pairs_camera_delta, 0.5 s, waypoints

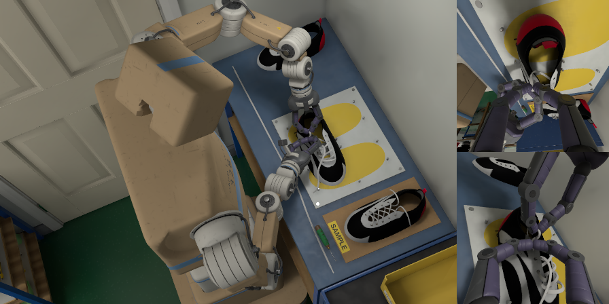R 253 -45 1729, 46 -61 64, 75 -12 -65, 0, tips 0 -7 130, 0 6 130. L 248 -71 1715, 24 71 66, 96 -27 -5, 0, tips 0 8 147, 0 -8 148. Base. Camera 1660, -12 -41 -90

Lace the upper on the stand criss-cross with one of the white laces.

R: position x=+0 y=+0 z=+0 rotation rx=+0.0 ry=-0.1 rz=+0.0 thumb thumb_x=+0 thumb_y=+4 thumb_z=-2 index index_x=+0 index_y=-6 index_z=-3 | L: position x=+1 y=+2 z=-10 rotation rx=+7.9 ry=-3.2 rz=+0.3 thumb thumb_x=+0 thumb_y=-9 thumb_z=-4 index index_x=+0 index_y=+13 index_z=-6 | base forward=+0 left=+0 turn_left=+0.0
